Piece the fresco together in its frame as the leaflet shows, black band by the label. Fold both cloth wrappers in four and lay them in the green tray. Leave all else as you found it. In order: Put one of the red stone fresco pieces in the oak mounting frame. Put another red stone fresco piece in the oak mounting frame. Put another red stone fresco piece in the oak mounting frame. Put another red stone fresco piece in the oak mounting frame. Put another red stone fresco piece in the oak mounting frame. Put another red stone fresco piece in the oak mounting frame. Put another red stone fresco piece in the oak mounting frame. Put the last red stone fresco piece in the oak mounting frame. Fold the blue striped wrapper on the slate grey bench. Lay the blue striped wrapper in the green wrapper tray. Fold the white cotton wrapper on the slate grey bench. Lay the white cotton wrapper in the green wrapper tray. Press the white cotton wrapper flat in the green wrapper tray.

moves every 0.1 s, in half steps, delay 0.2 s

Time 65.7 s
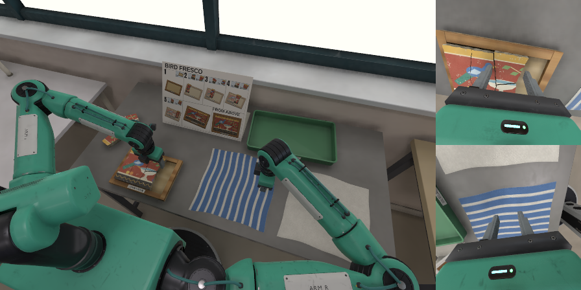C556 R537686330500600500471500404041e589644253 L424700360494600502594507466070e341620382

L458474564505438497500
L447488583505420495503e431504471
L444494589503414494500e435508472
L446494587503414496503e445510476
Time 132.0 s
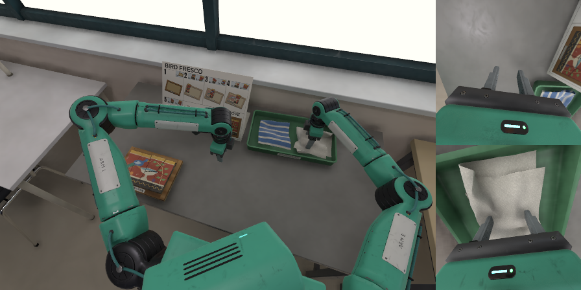C556 R598707391500600499475499403070e628651302 L499685360500600500536500593041e408611350

hold
R500500498
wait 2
R500500498
R498500498
R494500499
R490500500
R490500500
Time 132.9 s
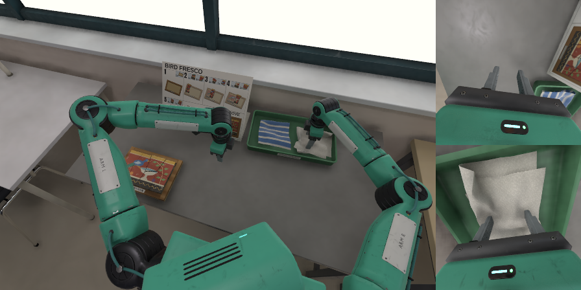C556 R599707391500600499475499403070e628651302 L499685360500600500536500593041e408611350

R490500500
R490500500
R490500500
R492500501
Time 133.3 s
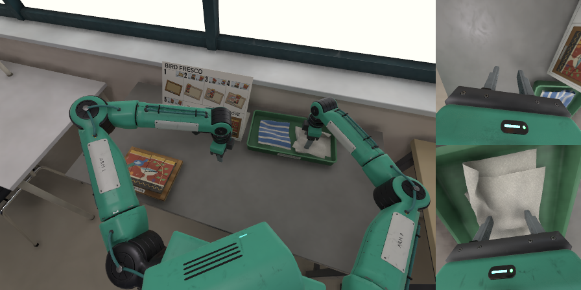C556 R597707392500600499475499403070e627652303 L499685360500600500536500593041e408611350

hold
hold
hold
hold
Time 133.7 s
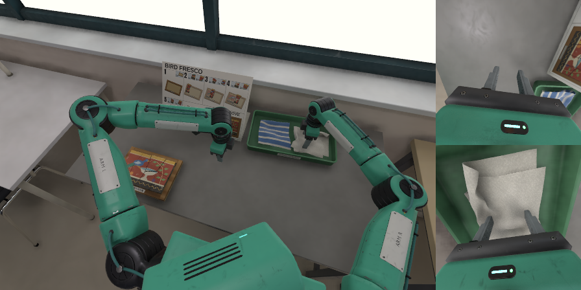C556 R595708392500600499475499403070e626652304 L499685360500600500536500593041e408611350

R498490498
R498476498
R501452496
R501430494
R496416483
R492408471e514456486
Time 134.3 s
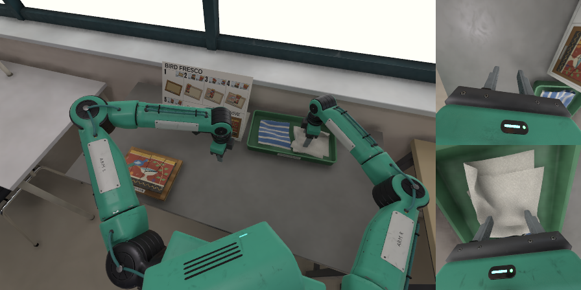C556 R595703392500600499475500403070e627650304 L499685360500600500536500593041e408611350

R491408454502500500500e526456476
R492408444e528458472
R490420444
R491432454
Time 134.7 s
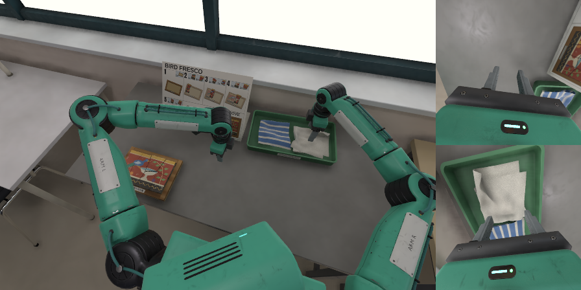C556 R594684387500600500475500403070e631641300 L499685360500600500536500593041e408611350

R495454469
R497472481
R498488490
hold
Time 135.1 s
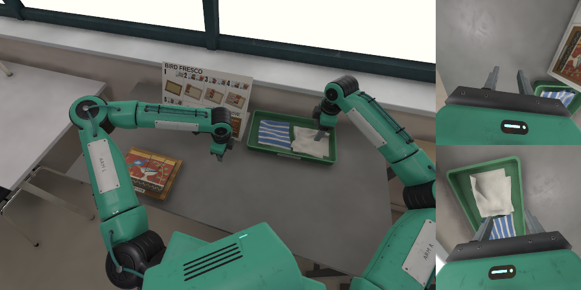C556 R592670377500600501475501403070e635635296 L499685360500600500536500593041e408611350

hold
hold
hold
hold
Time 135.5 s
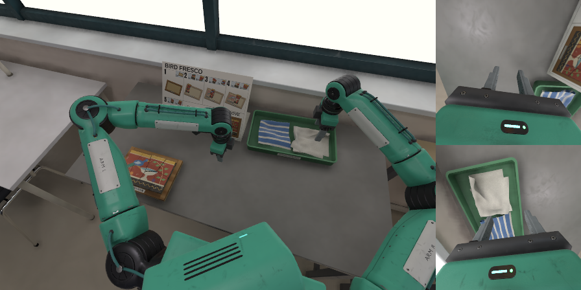C556 R592669376500600500475500403070e635634295 L499685360500600500536500593041e408611350

hold
hold
hold
hold
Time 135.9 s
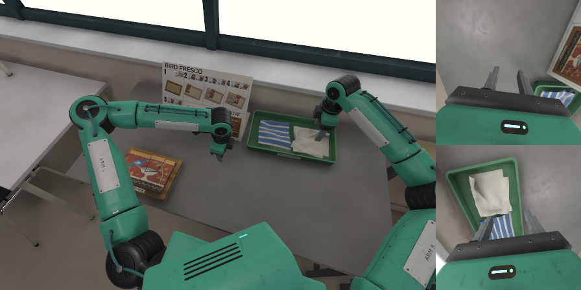C556 R592669376500600500475500403070e635634295 L499685360500600500536500593041e408611350

hold
hold
hold
hold
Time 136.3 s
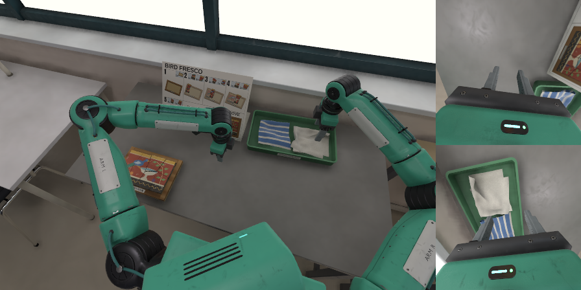C556 R592669376500600500475500403070e635634295 L499685360500600500536500593041e408611350

done
